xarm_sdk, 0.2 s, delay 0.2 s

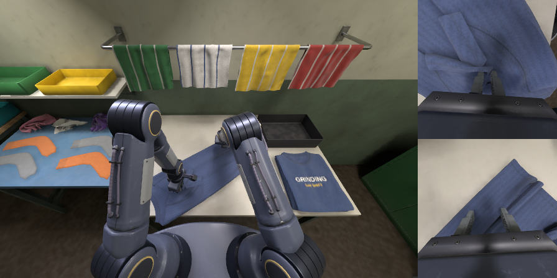R 645 -99 856, 48 -7 -87, -13 -99 0, 56. L 368 153 823, 1 0 -100, -97 25 0, 15. Base. Head 0 49. Camera 52 0 1580, 66 0 -75, 0 -100 0
right.set_servo_cartesian([645.4, -98.8, 855.7, 179.9, -29.1, -7.7])
right.set_gripper_position(430)
left.set_servo_cartesian([368.2, 152.6, 822.8, -179.7, 0.3, -104.6])
left.set_gripper_position(114)
base.move(0.0, 0.0, 0.0)
head.move(-0.1, 48.8)

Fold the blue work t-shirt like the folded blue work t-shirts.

right.set_servo_cartesian([659.4, -99.6, 827.1, 179.8, -33.2, -15.5])
right.set_gripper_position(384)
left.set_servo_cartesian([368.5, 152.0, 821.6, -179.7, 0.2, -104.8])
head.move(0.1, 48.7)
